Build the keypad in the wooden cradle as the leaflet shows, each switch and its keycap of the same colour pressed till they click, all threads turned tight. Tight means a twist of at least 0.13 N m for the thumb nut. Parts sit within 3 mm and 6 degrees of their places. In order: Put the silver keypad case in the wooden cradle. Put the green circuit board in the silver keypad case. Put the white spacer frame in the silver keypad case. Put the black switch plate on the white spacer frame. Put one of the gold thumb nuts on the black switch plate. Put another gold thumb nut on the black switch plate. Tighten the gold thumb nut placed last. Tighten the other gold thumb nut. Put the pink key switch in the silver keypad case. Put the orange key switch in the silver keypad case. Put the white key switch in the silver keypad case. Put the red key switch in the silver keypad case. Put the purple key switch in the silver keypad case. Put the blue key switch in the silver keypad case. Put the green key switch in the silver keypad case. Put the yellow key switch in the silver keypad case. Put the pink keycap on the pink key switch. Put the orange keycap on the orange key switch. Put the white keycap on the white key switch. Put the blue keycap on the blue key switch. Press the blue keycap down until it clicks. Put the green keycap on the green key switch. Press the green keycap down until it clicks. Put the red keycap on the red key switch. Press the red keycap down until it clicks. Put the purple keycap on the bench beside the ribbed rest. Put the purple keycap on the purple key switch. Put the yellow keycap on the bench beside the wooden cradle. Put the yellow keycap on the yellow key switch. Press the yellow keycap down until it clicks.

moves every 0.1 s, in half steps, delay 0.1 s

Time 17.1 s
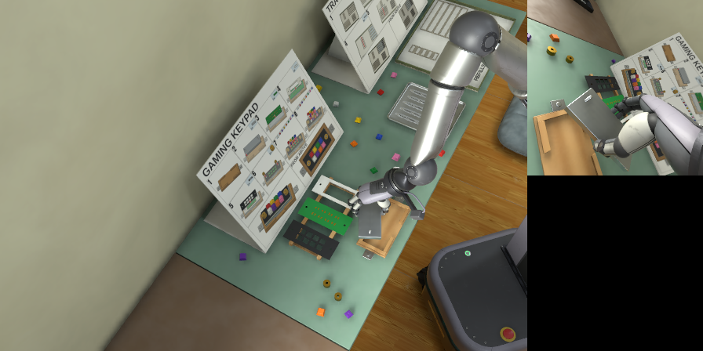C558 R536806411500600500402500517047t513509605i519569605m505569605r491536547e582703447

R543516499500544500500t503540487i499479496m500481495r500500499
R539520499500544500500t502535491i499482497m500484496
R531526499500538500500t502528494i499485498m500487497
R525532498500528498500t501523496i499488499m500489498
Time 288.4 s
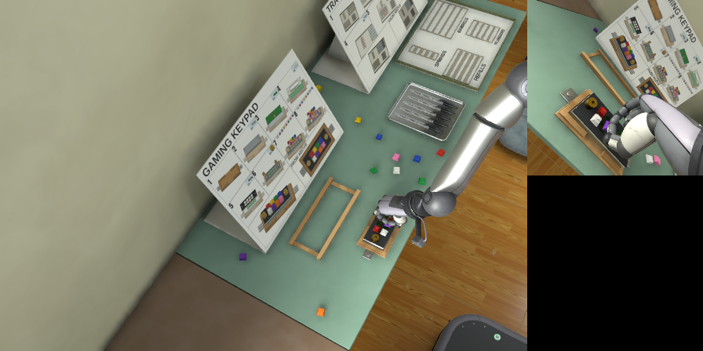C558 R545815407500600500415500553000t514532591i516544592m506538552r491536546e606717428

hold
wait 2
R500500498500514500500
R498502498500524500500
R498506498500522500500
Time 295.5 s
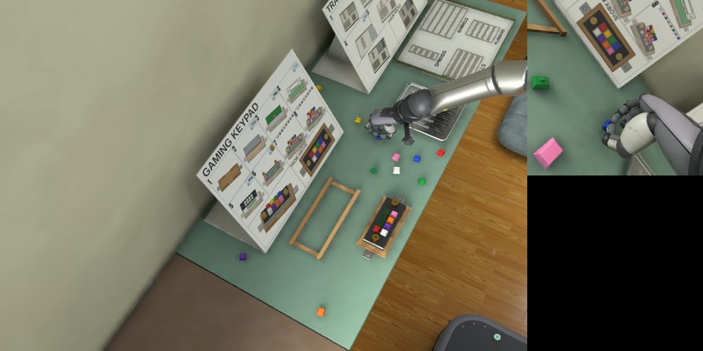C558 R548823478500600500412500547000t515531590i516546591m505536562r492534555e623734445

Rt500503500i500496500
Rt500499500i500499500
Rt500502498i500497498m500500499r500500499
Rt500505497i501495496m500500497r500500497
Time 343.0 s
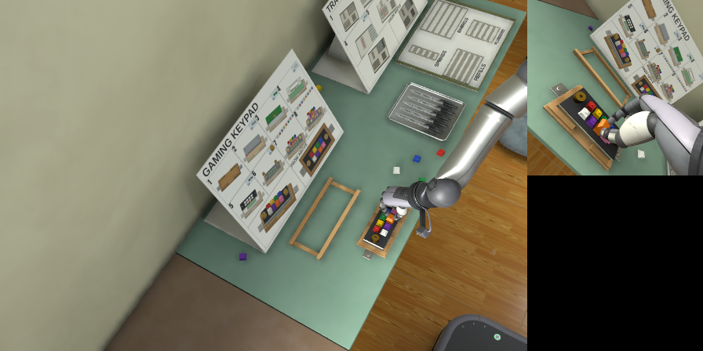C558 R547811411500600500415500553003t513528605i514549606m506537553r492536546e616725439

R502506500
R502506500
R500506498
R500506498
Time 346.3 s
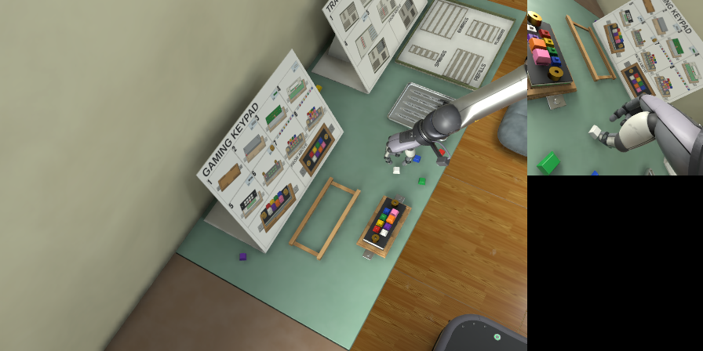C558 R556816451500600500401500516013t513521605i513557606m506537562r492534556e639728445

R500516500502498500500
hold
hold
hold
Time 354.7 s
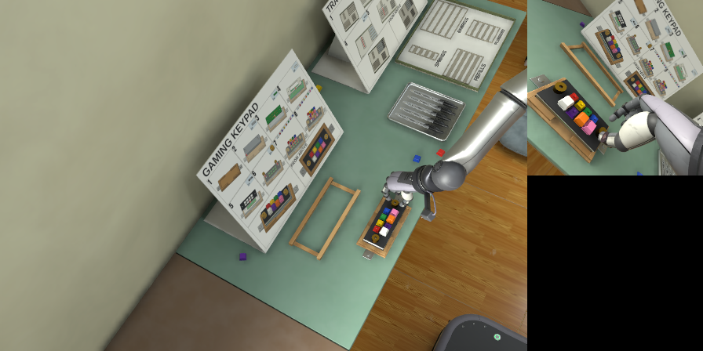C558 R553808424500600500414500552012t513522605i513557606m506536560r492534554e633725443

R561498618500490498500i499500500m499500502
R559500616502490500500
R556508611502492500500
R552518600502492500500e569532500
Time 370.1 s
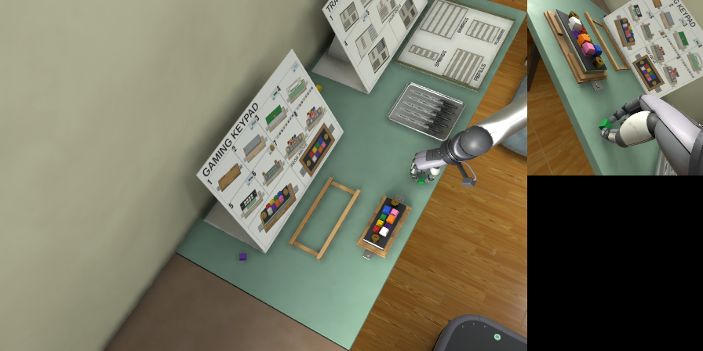C558 R572822441500600500403500523003t512529605i513552606m506537562r492534556e656736447

Rt501505498i501495498m500499499r500500499
Rt501508497i501492497m500500497r500500497
Rt501508497
Rt501509497i501492498m500500497
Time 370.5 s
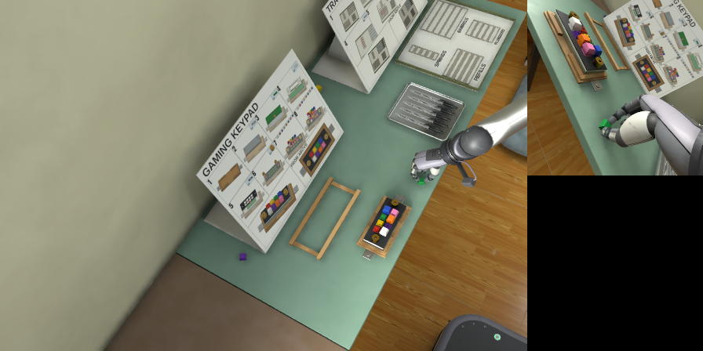C558 R572822441500600500403500523002t513530604i513551605m506537560r492534554e656736447

Rm500500497r500500498
Rr500500498
Rm500500497r500500498
hold
R500492500m500500498r500500498
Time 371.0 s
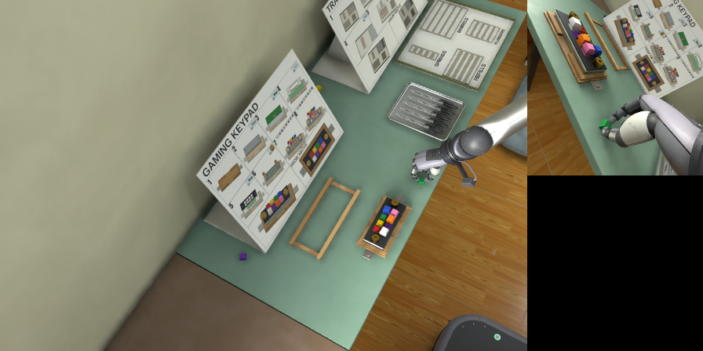C558 R572822441500600500403500523001t513530604i513551605m506537556r492534551e656736447

R500476500500502500500m500500498r500500498
R493452493501506496500e499472492
R481428482499514492500
R461426465496520487500m500501499r500501499
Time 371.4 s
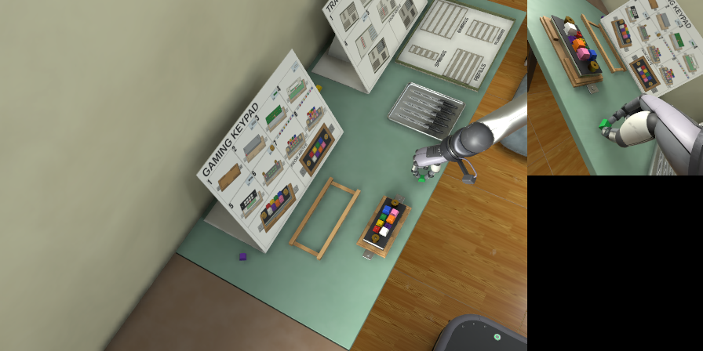C558 R571815440502600500404502527001t513530604i513552605m506537554r492534549e655731445

R438444445495524483500
R419468427493524481500
R409486417493524483500
R409496415493524485500t501508498r500501499
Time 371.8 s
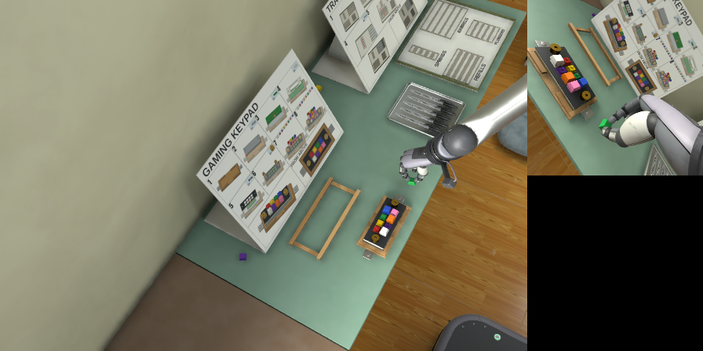C558 R561807432511599496409512539002t513530604i513552605m506538553r492535548e642721442

R416502421492524486500
R429506431494520489500
R443512444495514493500
R460518459
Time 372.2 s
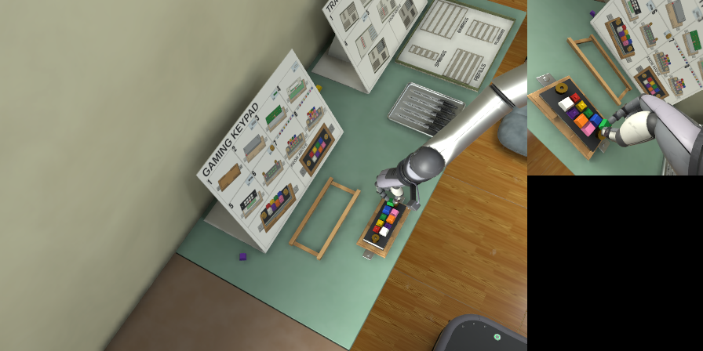C558 R546808417519598489417522551002t513530604i513551605m506538553r492536547e615717434

R478520476
R490516488
hold
hold
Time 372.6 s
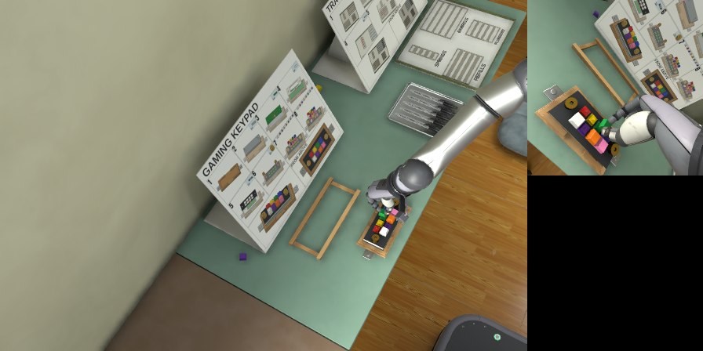C558 R542811414519597488417522551002t513530604i513551605m506538553r492536547e610719432

hold
hold
hold
R502498500
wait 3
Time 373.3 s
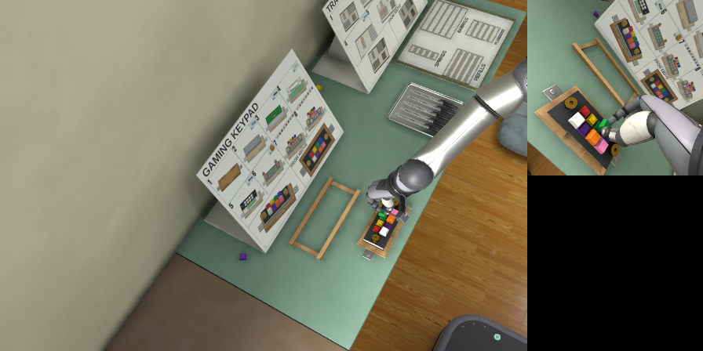C558 R543811414519597488417522551002t513530604i513551605m506538553r492536547e610719432

hold
hold
hold
R503500496500504500500
R503500494500506500500
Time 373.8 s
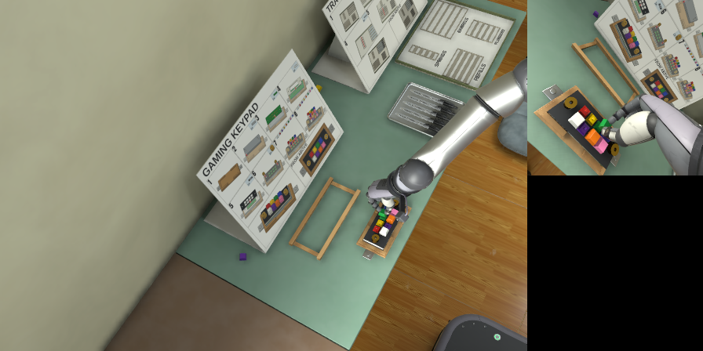C558 R543811414519597488417522552002t513530604i513551605m506538553r492536547e610719432

R503502494500506500500
R501504496
hold
R500504498
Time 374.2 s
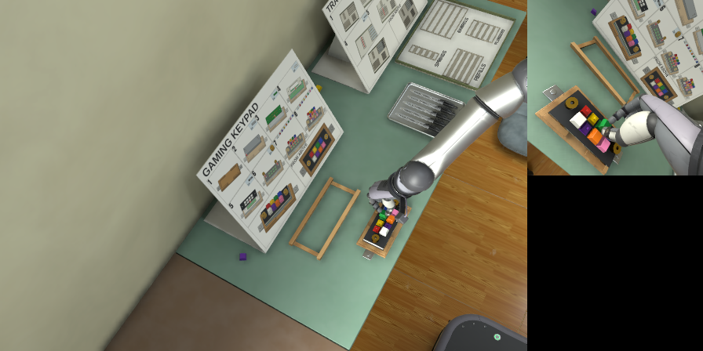C558 R543812414519597488419522554002t513530605i513551605m506538553r492536547e610719432

hold
hold
R500500498
hold
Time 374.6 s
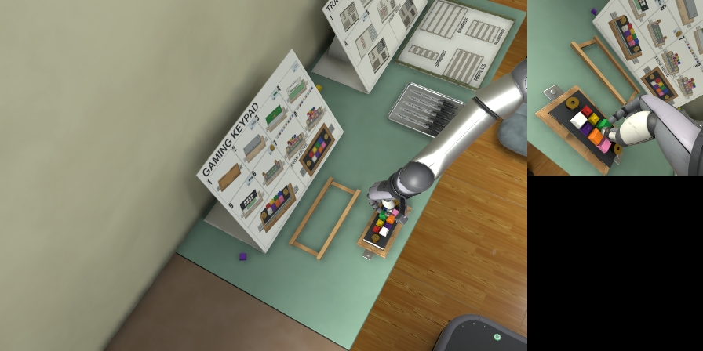C558 R543812414518597488419522554002t513530605i513551605m506538553r492536547e610719432

hold
Rt501504499i501496499
R500498498t500499500i500499500
Rt500498500i500501500
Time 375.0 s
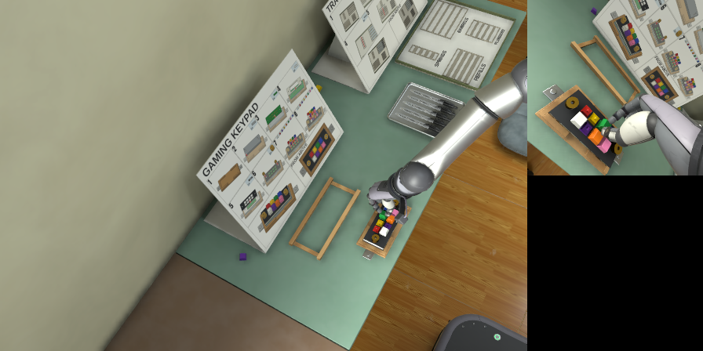C558 R543813414519597488419522554003t513529605i513552605m506538553r492536547e610719432

Rt500497500i500503500
Rt500497500i500504500
hold
Rt500497500i500501500m500499504r500499504
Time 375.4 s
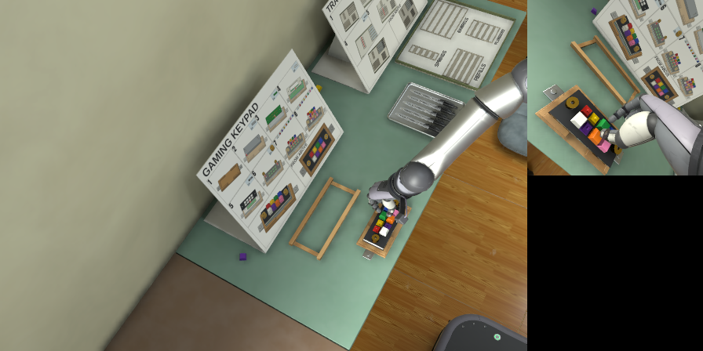C558 R543812414519597488419522554008t513526605i513555605m506538553r492536547e610719432

Rm500500505
R500498498m499500505r500500505
R500496498m499500502r500499505
R498494500m500500502
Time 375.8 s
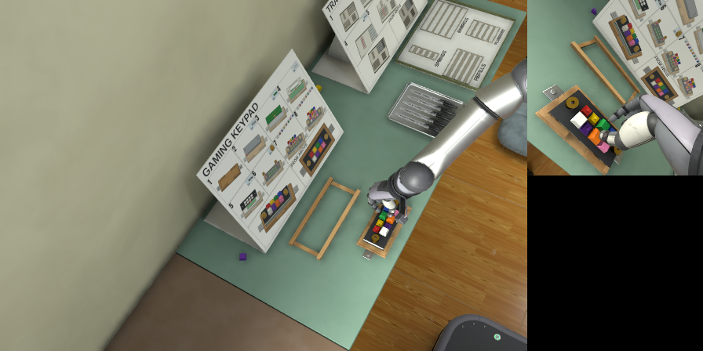C558 R543812414519597488419522554010t513524605i513556606m505538558r492535553e610719432

R496492499m500500502
R489492504
R480494511m500500502
R478496512
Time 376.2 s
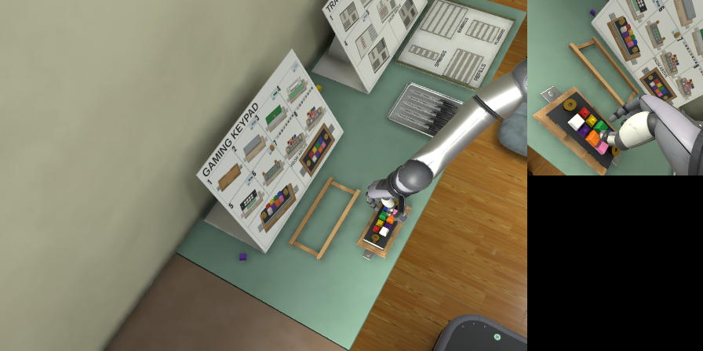C558 R542811415518597488419522554010t513524605i513556606m505538560r492534555e610719432

hold
Rm500500501
hold
Rm500499501r500500501
hold
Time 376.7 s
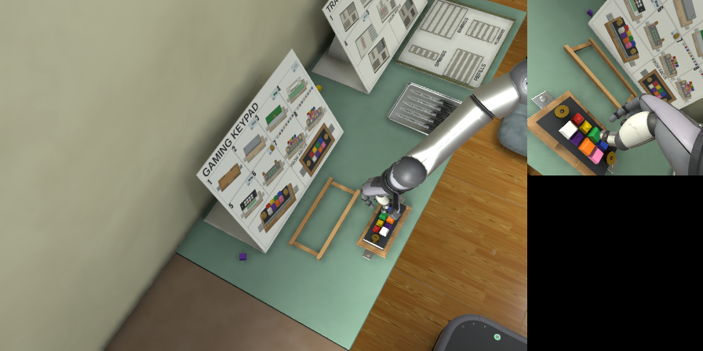C558 R540811416519597487419522554010t513524605i513556605m505537562r492534555e609720432

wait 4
R500506498
R500514498
R500518498
R498514498
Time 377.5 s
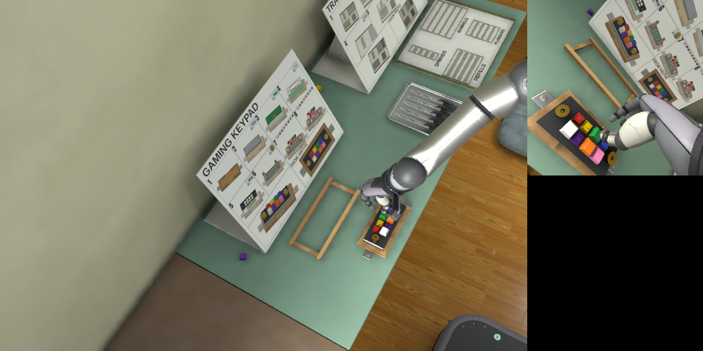C558 R540813416519597488419522554009t513524605i513556605m505536562r492534556e608721432

R500514498
R500514498
R500514498
hold
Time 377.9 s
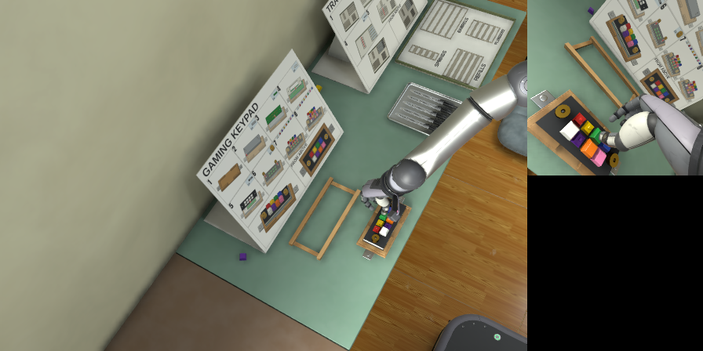C558 R539813416518598487419522554011t512522605i513556605m505536562r492534556e607721432

Rt501503500
Rt501503499
hold
R502512498t502502499i500501500
R502504498
R502496498t502502500
R502482500
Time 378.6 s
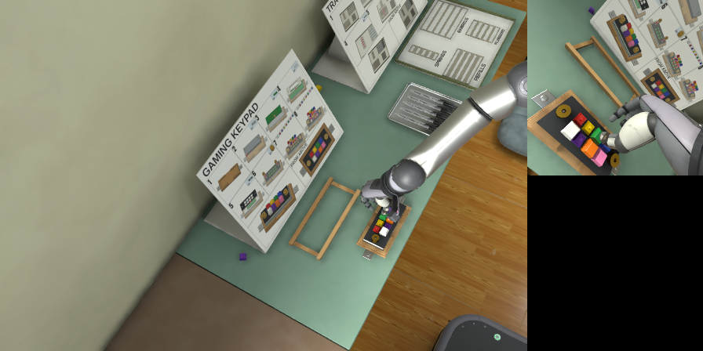C558 R539813416519597487419523554011t512523604i513556605m505536562r492534556e607721432

R502470500
R511468508t500499501
R523476518
R544488540502502502500
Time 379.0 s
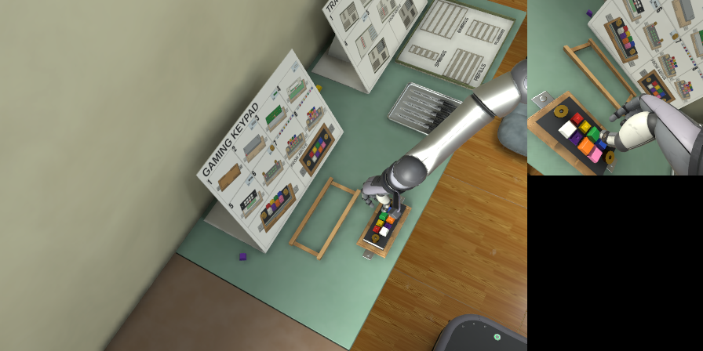C558 R540809417519597488419522554010t513523604i513556605m505536562r492534556e611719433

R561492559505506505500
R577496574507508509500e595502539
R585496582509508510500
R589498582509508510500
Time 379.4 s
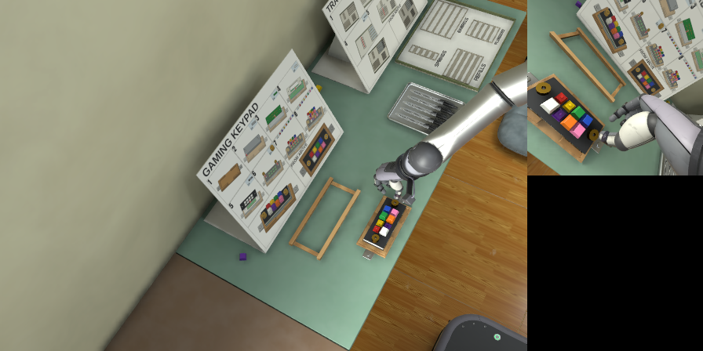C558 R551808428514598490420518557011t513522605i513556605m505536562r492534556e626718439

R591498583509508510500
R589500582509508510500
R589500582509508510500
R589500584509508510500e633554507
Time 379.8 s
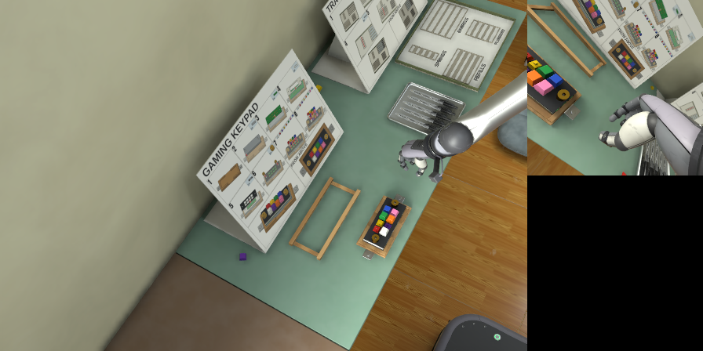C558 R565808441508599493422511561011t513522605i513556605m505536562r492534556e643721442

R587502582509508508500e626558497
R579512572507508507500e594530486
R566524562507508507500e538478478
R549536545e501462484
